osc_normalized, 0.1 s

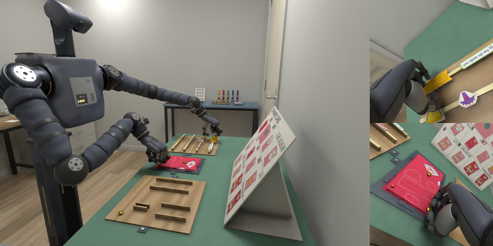R 415 58 10, 0 0 -100, 100 7 0, 5, tips 18 31 106, 18 59 108, 7 44 66, -10 42 59, -21 41 54. L 572 444 28, 2 0 -100, -100 -7 -2, 19, tips 17 -24 106, 17 -71 107, 6 -43 74, -10 -41 66, -22 -39 60. Camera 798 -727 412, -31 92 -24, 95 31 -2

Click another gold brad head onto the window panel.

[0.000, 0.000, 0.000, 0.000, 0.000, 0.000, 0.87, 0.000, 0.000, 0.000, 0.000, 0.000, 0.000, 0.000, -0.006, 0.013, 0.000, -0.006, 0.014, 0.000, -0.006, 0.013, 0.000, 0.000, 0.000, 0.000, 0.000, 0.000, 0.61, 0.000, 0.000, 0.000, 0.000, 0.000, 0.000, 0.000, 0.000, 0.000, 0.000, 0.000, 0.000, 0.000, 0.000, 0.000]
